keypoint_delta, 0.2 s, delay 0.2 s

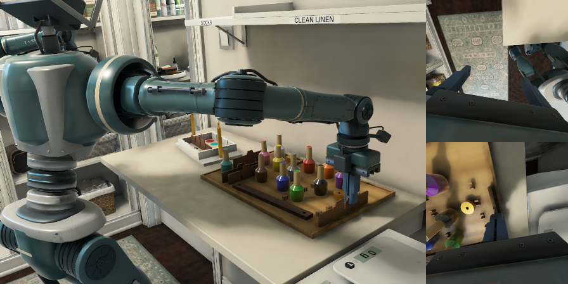R 285 438 835, 0 100 -1, 57 0 -82, 2. L -495 252 1371, 0 100 0, 30 0 -95, 110. Base. Camera 483, -2 32 95, 100 8 0

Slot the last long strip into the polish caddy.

R495467508503500497498500505 L500500500
